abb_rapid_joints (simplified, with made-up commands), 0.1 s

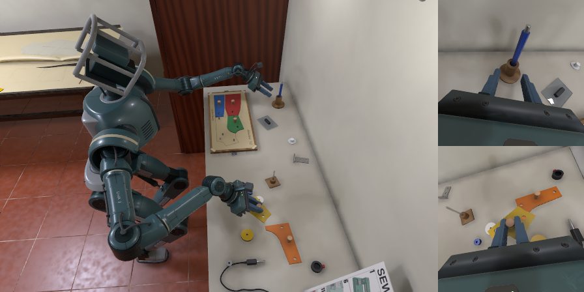R joints 81 79 -86 118 -130 54 54, 523 -361 95, 72 -2 -69, -3 -100 0, 16. L joints 47 35 -20 69 -123 55 -18, 703 343 76, 78 -27 -56, -33 -94 0, 44. Torso joints 258. Base. Camera 385 -896 979, 2 69 -72, 100 -7 -5
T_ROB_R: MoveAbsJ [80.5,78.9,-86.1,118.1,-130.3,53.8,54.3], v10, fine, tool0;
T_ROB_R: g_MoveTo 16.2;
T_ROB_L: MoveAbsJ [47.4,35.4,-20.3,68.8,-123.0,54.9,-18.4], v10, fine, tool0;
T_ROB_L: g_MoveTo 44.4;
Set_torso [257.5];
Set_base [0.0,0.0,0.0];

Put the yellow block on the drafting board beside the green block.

T_ROB_R: MoveAbsJ [81.8,75.3,-87.2,120.5,-128.4,52.3,51.1], v400, fine, tool0;
T_ROB_R: g_MoveTo 0.0;
T_ROB_L: MoveAbsJ [47.5,35.4,-20.3,68.9,-122.9,55.0,-18.4], v10, fine, tool0;
Set_base [0.2,0.2,0.0];
